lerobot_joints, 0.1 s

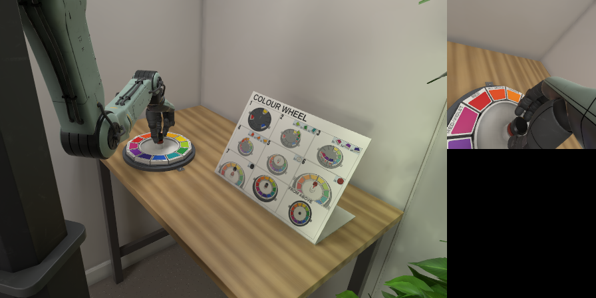R joints -6 6 91 -2 -61 2, 624 71 75, 0 -1 -100, 100 7 -1, 38, tips 20 28 149, 31 85 150, 8 85 150, -14 48 80. Torso joints 843. Base. Camera -385 -396 615, 86 19 -47, 25 -97 5
{"j1.pos": -6.2, "j2.pos": 6.4, "j3.pos": 91.1, "j4.pos": -2.1, "j5.pos": -60.9, "j6.pos": 2.2, "grip.pos": 33, "thumb_x.pos": 19.5, "thumb_y.pos": 27.5, "thumb_z.pos": 148.7, "index_x.pos": 31.1, "index_y.pos": 84.5, "index_z.pos": 150.0, "middle_x.pos": 7.7, "middle_y.pos": 84.6, "middle_z.pos": 149.7, "ring_x.pos": -13.6, "ring_y.pos": 48.5, "ring_z.pos": 79.6, "t1.pos": 843.3, "forward.pos": 0.0, "left.pos": 0.0, "turn_left.pos": 0.0}

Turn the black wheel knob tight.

{"j1.pos": -2.3, "j2.pos": 7.5, "j3.pos": 89.7, "j4.pos": 10.0, "j5.pos": -61.8, "j6.pos": -17.1, "grip.pos": 33, "thumb_x.pos": 19.8, "thumb_y.pos": 27.2, "thumb_z.pos": 148.8, "index_x.pos": 31.1, "index_y.pos": 84.6, "index_z.pos": 150.0, "middle_x.pos": 7.8, "middle_y.pos": 85.0, "middle_z.pos": 149.7, "ring_x.pos": -13.6, "ring_y.pos": 48.5, "ring_z.pos": 79.7, "t1.pos": 843.3, "forward.pos": 0.0, "left.pos": 0.0, "turn_left.pos": 0.0}
